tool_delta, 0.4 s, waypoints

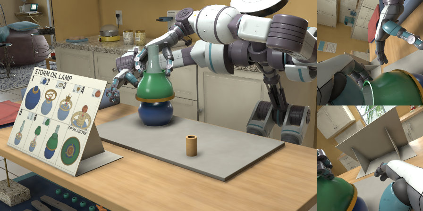R -114 450 1724, 58 45 -68, -76 0 -65, 119, tips 21 -33 140, 30 149 141, 6 149 142. L -29 343 1646, -12 74 -66, 99 3 -14, 79, tips 21 -9 153, 34 -108 155, 10 -108 155. Camera 1418, -1 28 96, 100 4 0

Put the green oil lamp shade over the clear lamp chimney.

R501499500499499500500t500500500i501500499m500501500 L500500500500500500501t500501500i500499500m500499500
